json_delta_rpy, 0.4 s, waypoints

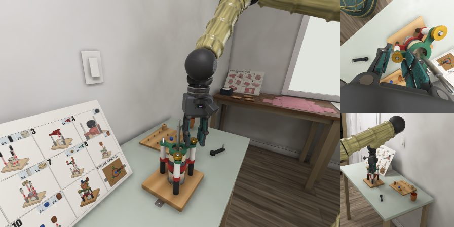R 689 -207 169, 0 0 -100, 99 14 0, 35. Base. Camera 769 244 423, 0 -94 -35, -100 -1 3

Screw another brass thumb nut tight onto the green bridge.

{"arm": {"position": {"x": 0.3, "y": -0.6, "z": 1.0}, "rotation": {"roll": -0.1, "pitch": -0.3, "yaw": 48.3}}}
